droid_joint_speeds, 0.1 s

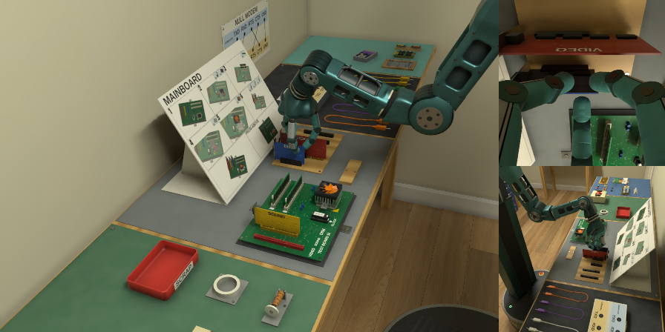R joints -18 16 97 -21 -78 -150, 514 99 68, 0 0 -100, -97 25 0, 19, tips 0 -18 153, 15 9 153, -15 9 153. Torso joints 734. Base. Camera -145 998 723, 57 -61 -54, -76 -65 -7

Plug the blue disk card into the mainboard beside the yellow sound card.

[0.01, -0.02, -0.01, 0.00, 0.04, 0.00, 0.94, 0.000, 0.016, 0.000, -0.014, -0.008, 0.001, 0.014, -0.008, 0.001, 0.000, 0.000, 0.000, 0.00]
